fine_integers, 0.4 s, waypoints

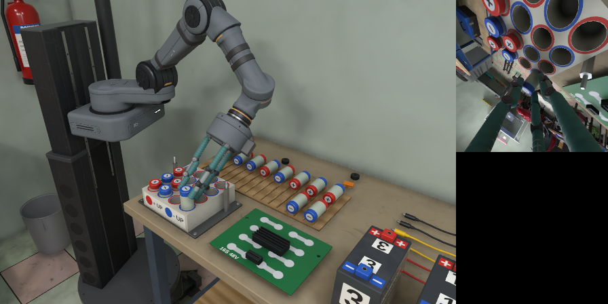R 474 -252 93, -35 -61 -71, 35 62 -70, 38. Base. Camera 816 -867 563, -33 82 -46, 93 37 0
47397,-25211,9261,-6984,-26446,10821,3761,0,0,0

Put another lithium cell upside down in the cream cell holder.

47312,-25115,7895,-7644,-29043,5121,2756,3,7,3
